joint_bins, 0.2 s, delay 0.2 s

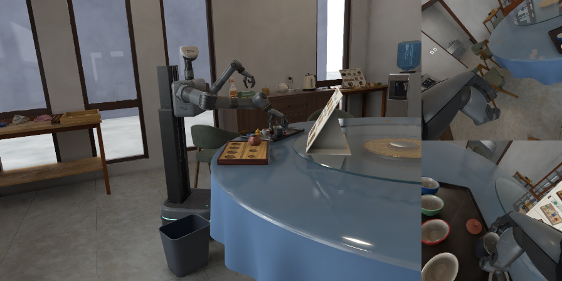R joints 63 58 -69 101 49 -59 59, 665 -140 821, 0 0 -100, 99 14 0, 58, tips 17 9 123, 27 84 125, 6 84 124, -13 40 67. L joints -17 68 60 118 80 -100 10, 375 554 1046, -1 0 -100, -99 -11 1, 22, tips 17 -28 123, 25 -66 125, 6 -66 124, -13 -40 67. Torso joints 530. Base. Camera 820 -2041 1212, -29 93 -23, 96 29 -7

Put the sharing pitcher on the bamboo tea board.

128 128 128 128 128 128 128 96 128 130 128 128 128 128 128 128 128 128 128 127 128 128 128 128 128 128 128 60 128 128 128 128 128 128 128 128 128 128 128 128 128 128 128 128
